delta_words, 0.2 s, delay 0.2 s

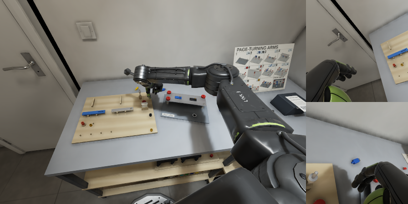R -4 488 536, 0 100 -1, 53 1 85, 35, tips 15 23 124, 24 73 125, 6 73 125, -10 40 66, -22 39 59. L -390 195 141, 0 100 0, 39 0 -92, 96, tips 15 12 123, 21 -106 124, 4 -106 125, -13 -107 122, -28 -104 102. Base. Head -23 46. Camera 570, 0 72 70, 100 0 0

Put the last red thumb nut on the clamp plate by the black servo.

R left 51 down 19 away 1 cw 5 open 2t500498500i500500500m500500500r500500500l500500500 L left 1 near 1 B500500500
